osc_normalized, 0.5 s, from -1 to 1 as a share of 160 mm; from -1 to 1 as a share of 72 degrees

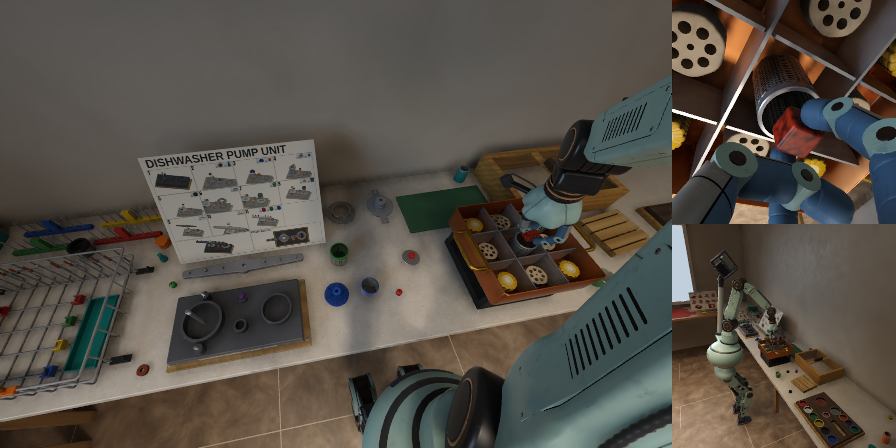R 281 -289 183, 0 -21 -98, 1 -98 21, 31, tips 0 29 102, 18 10 149, -19 10 149. Base. Head -10 55. Camera 44 197 674, 57 -10 -82, -17 -98 0

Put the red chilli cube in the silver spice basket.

[-0.011, -0.009, -0.073, 0.000, 0.000, 0.000, 0.60, 0.000, 0.000, 0.000, 0.000, 0.000, 0.000, 0.000, 0.000, 0.000, 0.000, 0.000, 0.000, 0.000, 0.000]
